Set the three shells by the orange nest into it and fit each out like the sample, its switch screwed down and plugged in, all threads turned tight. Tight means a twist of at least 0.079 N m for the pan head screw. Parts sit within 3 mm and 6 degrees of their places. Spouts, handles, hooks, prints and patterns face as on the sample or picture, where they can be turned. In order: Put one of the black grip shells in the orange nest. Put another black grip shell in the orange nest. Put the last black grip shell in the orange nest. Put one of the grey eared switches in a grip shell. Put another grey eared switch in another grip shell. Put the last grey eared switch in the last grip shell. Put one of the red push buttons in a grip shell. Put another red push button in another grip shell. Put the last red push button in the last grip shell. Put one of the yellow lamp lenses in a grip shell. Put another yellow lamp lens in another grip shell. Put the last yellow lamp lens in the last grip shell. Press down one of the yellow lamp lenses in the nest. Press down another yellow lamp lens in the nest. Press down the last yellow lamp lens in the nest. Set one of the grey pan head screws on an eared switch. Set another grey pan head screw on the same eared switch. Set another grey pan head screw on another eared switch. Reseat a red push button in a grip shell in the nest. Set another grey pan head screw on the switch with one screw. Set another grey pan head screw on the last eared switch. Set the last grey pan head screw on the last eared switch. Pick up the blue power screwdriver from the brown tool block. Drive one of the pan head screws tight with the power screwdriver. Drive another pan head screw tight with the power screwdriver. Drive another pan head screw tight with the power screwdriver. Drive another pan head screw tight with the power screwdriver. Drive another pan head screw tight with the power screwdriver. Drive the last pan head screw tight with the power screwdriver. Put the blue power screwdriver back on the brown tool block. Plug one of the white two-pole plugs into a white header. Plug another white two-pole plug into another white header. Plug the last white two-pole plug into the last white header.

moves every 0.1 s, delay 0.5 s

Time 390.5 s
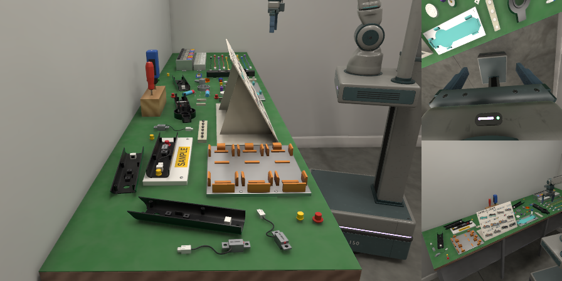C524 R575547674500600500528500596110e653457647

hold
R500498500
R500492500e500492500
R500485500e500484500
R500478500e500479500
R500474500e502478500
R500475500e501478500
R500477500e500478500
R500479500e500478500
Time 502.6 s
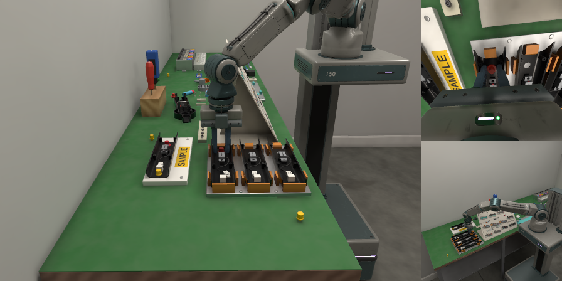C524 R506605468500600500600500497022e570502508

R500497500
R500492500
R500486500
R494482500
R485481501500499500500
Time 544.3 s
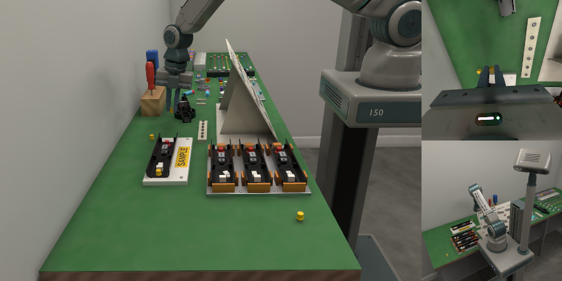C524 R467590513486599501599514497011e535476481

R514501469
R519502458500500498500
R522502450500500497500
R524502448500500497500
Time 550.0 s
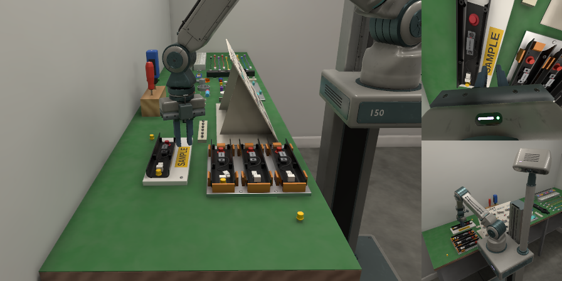C524 R479596463500600500595500532019e540474451

R469501543500489501500
R473504538500490501500
R479507531500492501500
R488511518500495500500
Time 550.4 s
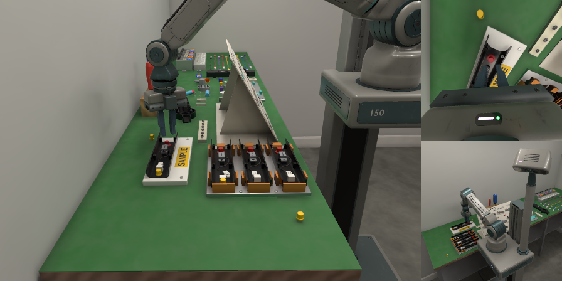C524 R466596482500600500588500548019e533481465

R496511506
R500508500
hold
R500500500
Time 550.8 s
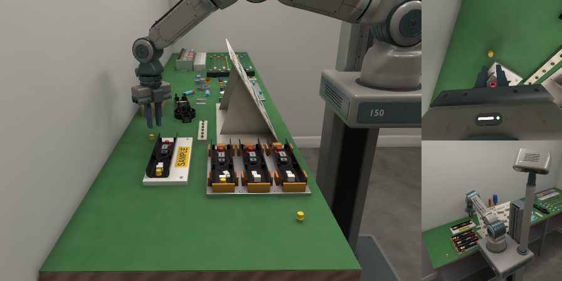C524 R454597499500600499579500561019e528493478

hold
R500500499
R500504499
R499509499501500500500
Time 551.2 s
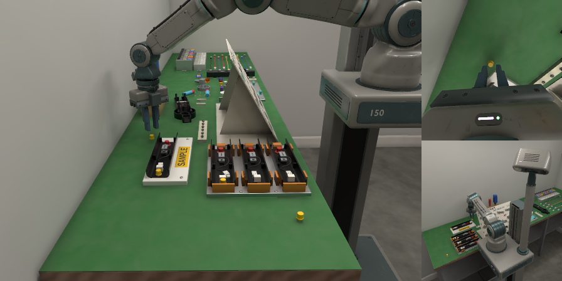C524 R452601502500600500577500563019e526500482

R498512500
R498513500
R499512500
R500509500
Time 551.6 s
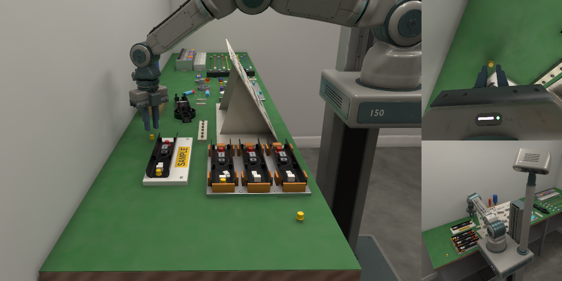C524 R452601502500600500578500563019e526500482

R500504500
hold
hold
R500500500500500500480
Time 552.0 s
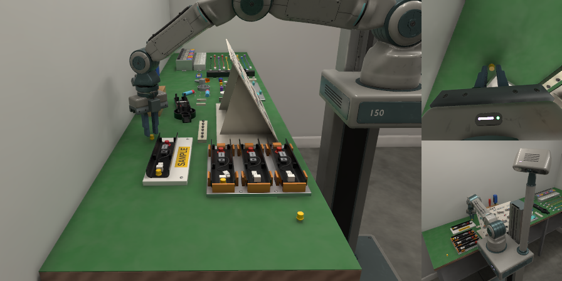C524 R451606502500600500578500563019e526504482

hold
hold
hold
hold
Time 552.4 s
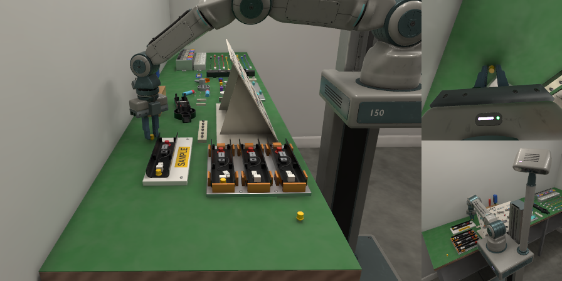C524 R451608502500600500578500563019e525506482

hold
R500492500
R501483499
R503476497500501501500
R507474493500502500500
R512476487500503500500
R519482480500505500500
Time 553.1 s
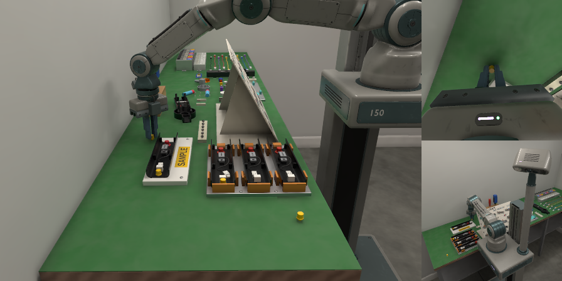C524 R451608502500600500578500563012e525506482

R527488473500507500500
R533493467500508499500
R537497463500510499500
R538499461500510500500
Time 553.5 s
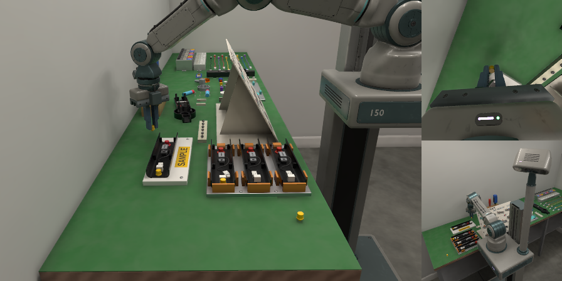C524 R453598500500600500579500562012e527498481

R539500460500510500500
R540500460500510499500
R540500460500511499500
R539499460500511500500
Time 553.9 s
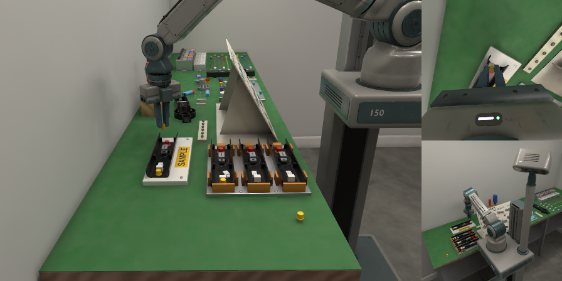C524 R465594488500600500585500553012e531484471

R539499460500510500500
R539500460500510500500
R539501460500510499500
R540500460500510499500
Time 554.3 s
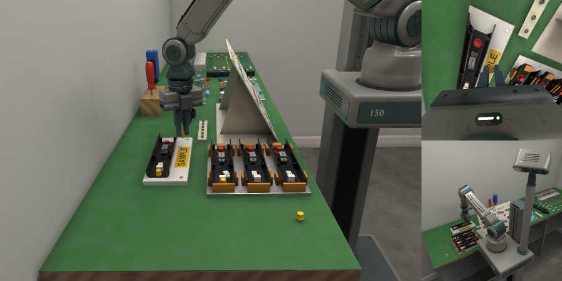C524 R481594471500600500592500540012e539473459

R540500460500510500500
R539499460499511500500
R539500460499511500500
R538500461500510500500
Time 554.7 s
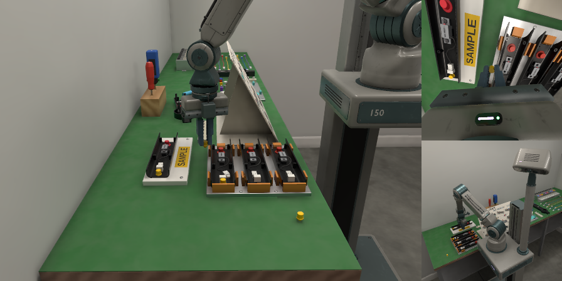C524 R497594454499600501597500525012e548465447

R534504466500508500500
R526508474500506499500
R514511486500504499500
R505512495
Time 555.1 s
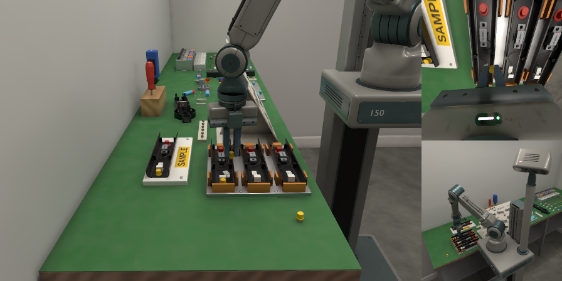C524 R513594437500600500600500510012e558461435

R501508499e493504503
Re495501505
hold
hold
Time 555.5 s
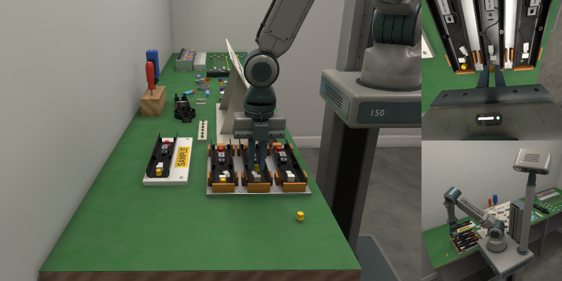C524 R526596424500600500600500499012e567460425

hold
hold
R500504501
R500508501
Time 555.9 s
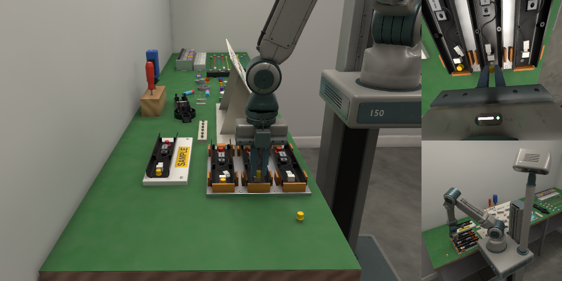C524 R526599424500600500600500498012e565461425

R500510501
R500509501
R500508500
R500507500
R501505500
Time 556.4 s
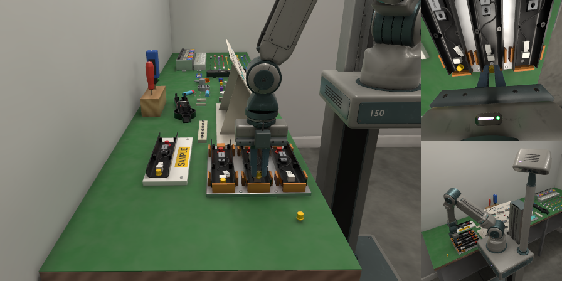C524 R526600424500600500600500498012e565462425

R501502500
hold
hold
R500500500500500500510
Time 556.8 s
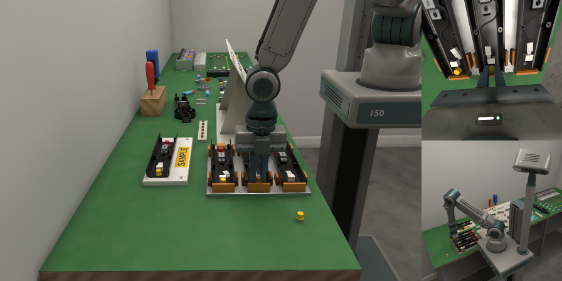C524 R526603424500600500600500498012e562464425

R500500500500500500507
hold
hold
R500499500
R500496500
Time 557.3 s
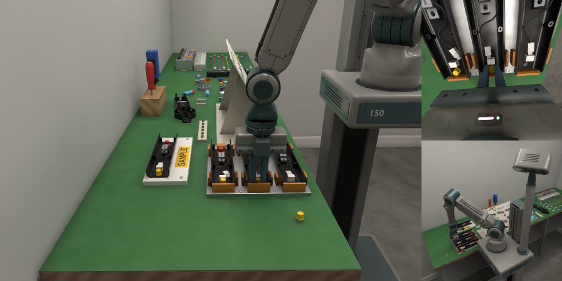C524 R526604424500600500600500498012e561465425

R500492500
R500487500
R503483495500498500500
R509483487500496500500
R516487475500492500503
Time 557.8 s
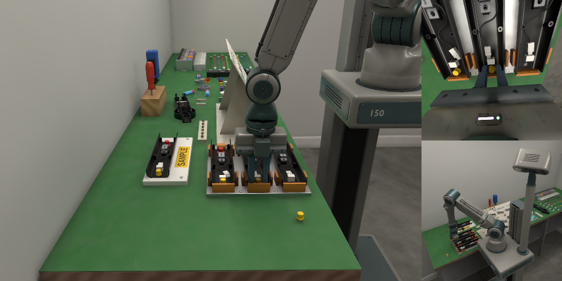C524 R526604424500600500600500498019e562465425

R523495464500487500500
R527500457500485500500
R529501455500485500500
R527503459500486500500
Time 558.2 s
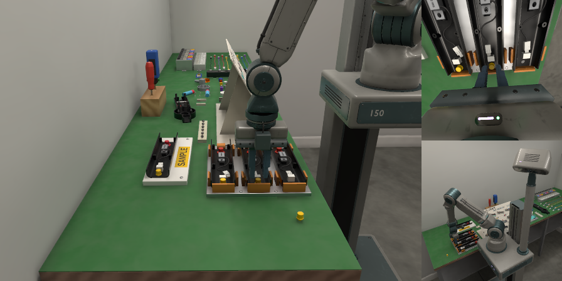C524 R527599423500600500600500499019e565462425

R522507467500488500500
R515511478500492500500
R506512490
R501509498
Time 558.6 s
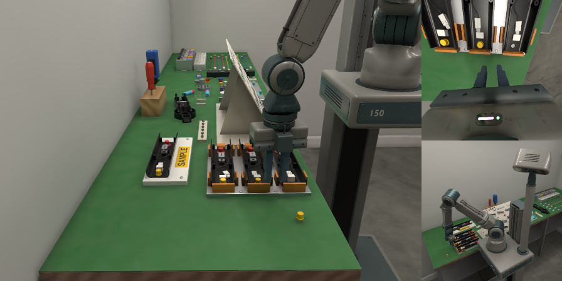C524 R535596410500600500599500515022e574460419

R499504501499500500500
hold
R501500500
hold
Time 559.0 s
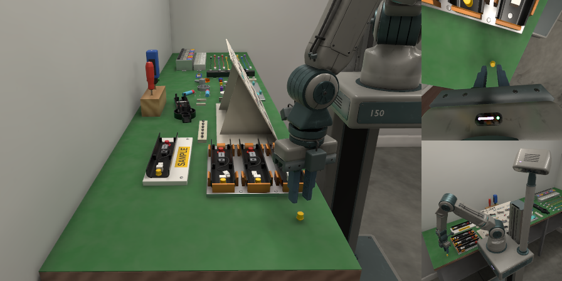C524 R544599395500600501595500532022e582462411

R500500500
hold
R498500500
hold
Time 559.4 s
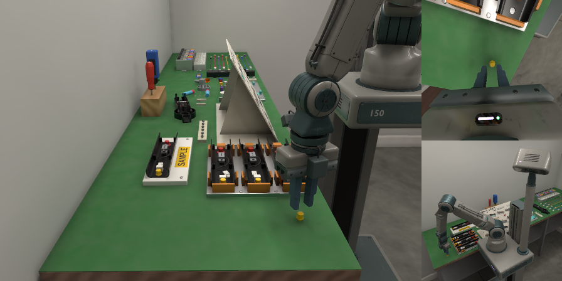C524 R544601395500600500595500533022e580464411

hold
hold
R501504501
R501508502
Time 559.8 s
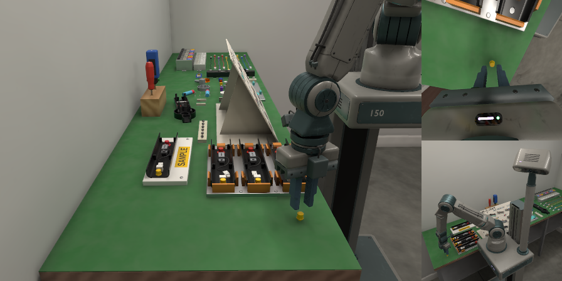C524 R544601395500600500595500533022e580464411

R501512502
R501514501
R501512501
R500509500
hold
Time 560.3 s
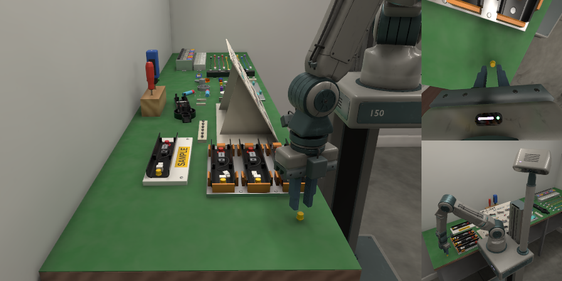C524 R544602395500600500595500533022e580464411

hold
hold
R500500500500500500478
hold
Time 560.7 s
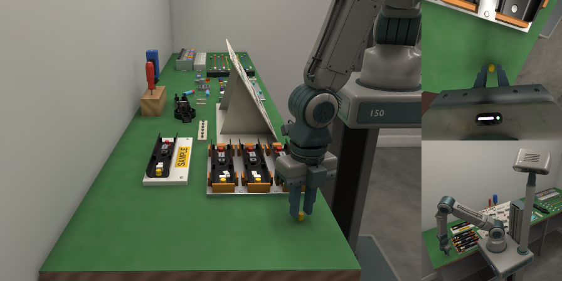C524 R545607395500600500595500533022e577468410

hold
hold
hold
hold
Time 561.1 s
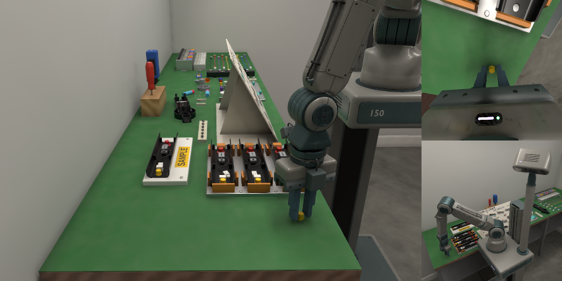C524 R544608395500600500595500533022e576469409

R500492500
R500484501
R500476505500501500500
R501474510501503500500
R501476519501507500500
R502482528500510500500
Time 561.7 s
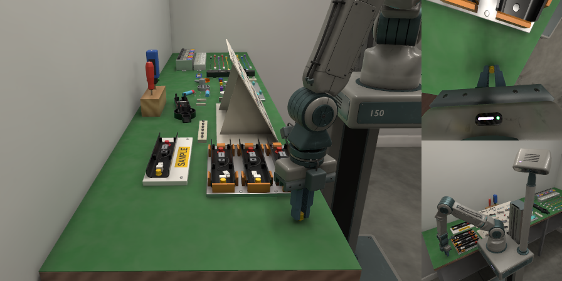C524 R544608395500600500595500533012e576469409

R502489540500514500500
R502495547500517500500
R503501546500517500500
R502506540500514500500
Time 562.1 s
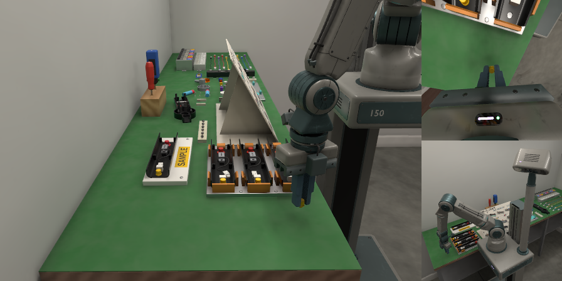C524 R544599397500600500595500531012e581462412

R502511524500508499500
R501513509
R500509501501501500500
hold
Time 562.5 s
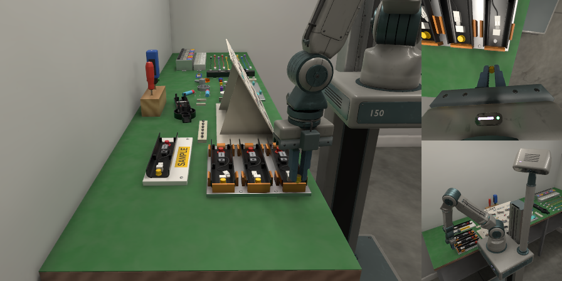C524 R546594412500600500599500512012e579455421

R500500500
hold
hold
hold
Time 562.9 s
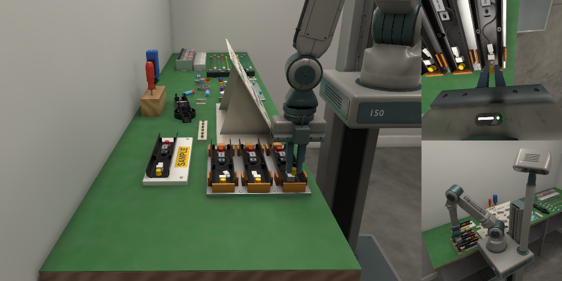C524 R547598424500600500600500499012e571455427

R500504501
R500508501
R500509501
R500509500
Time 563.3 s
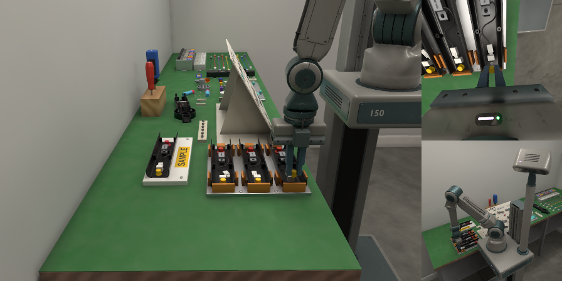C524 R547599423500600501600500498012e571456426

R500508500
R500507500
R500504500
hold
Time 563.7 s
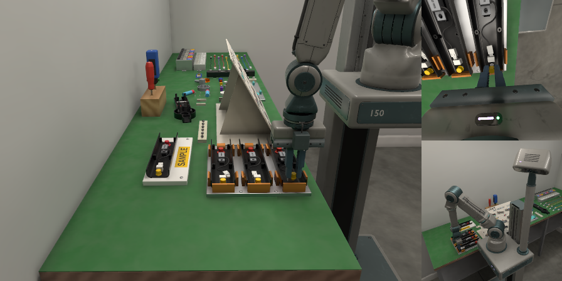C524 R547601424500600501600500498012e569457426

hold
R500500500500500500510
R500500500500500500507
hold
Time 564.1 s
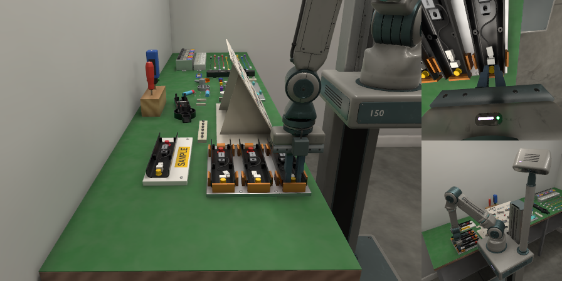C524 R547604424500600501600500498012e566459427

hold
hold
R500497500
R500494500
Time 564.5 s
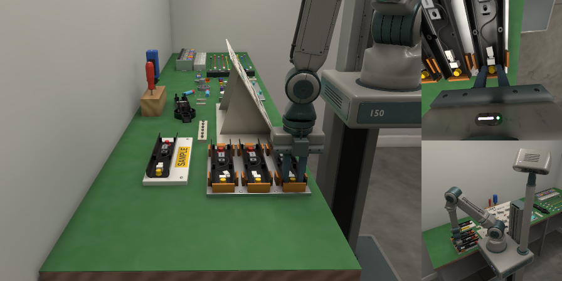C524 R547604424500600501600500498022e565460427

R500489500
R501485500500499500500
R501483501500496500500
R500484502500492500500
R499491504500487500500
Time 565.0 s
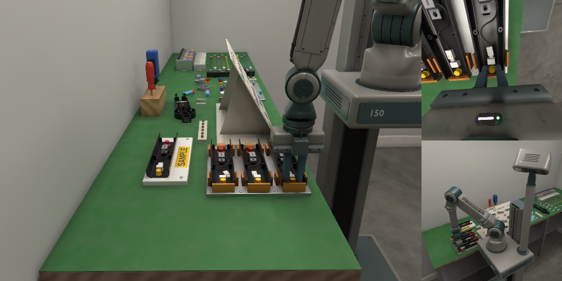C524 R547603424500600501600500498019e566459427

R500497505500482500500
R500500506500481500500
R500500506500481500500
R500501505500481500500
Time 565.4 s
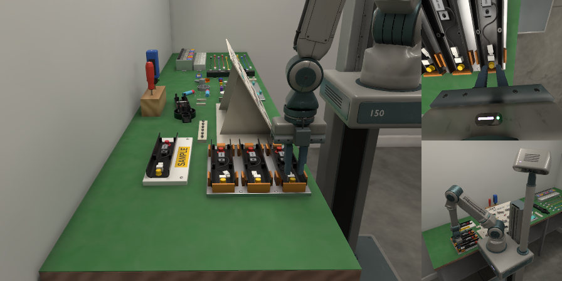C524 R547597424500600500600500502019e571455427

R500501505500481500540
R500500505500481500540
R500500505500481499540
R500500505500481499537
